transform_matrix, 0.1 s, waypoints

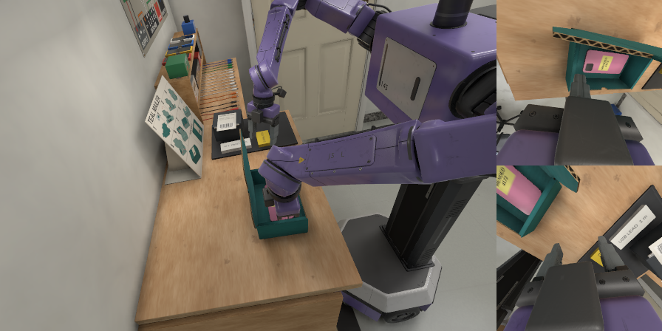R 486 -132 112, 14 6 -99, 74 -67 6, 70. L 487 183 109, -1 -27 -96, -5 -96 27, 0. Base. Camera 552 579 642, 0 -74 -67, -98 13 -15
right matrix: 0.655 0.743 0.139 0.486 0.743 -0.666 0.060 -0.132 0.138 0.064 -0.988 0.112; gripper: 0.070
left matrix: 0.999 -0.052 -0.015 0.487 -0.054 -0.961 -0.272 0.183 0.000 0.272 -0.962 0.109; gripper: 0.000
base: 0.000 0.000 0.000

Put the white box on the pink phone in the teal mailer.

right matrix: 0.810 0.553 0.196 0.491 0.553 -0.831 0.058 -0.165 0.195 0.062 -0.979 0.110
left matrix: 0.999 -0.052 -0.014 0.488 -0.054 -0.961 -0.272 0.183 0.001 0.272 -0.962 0.109
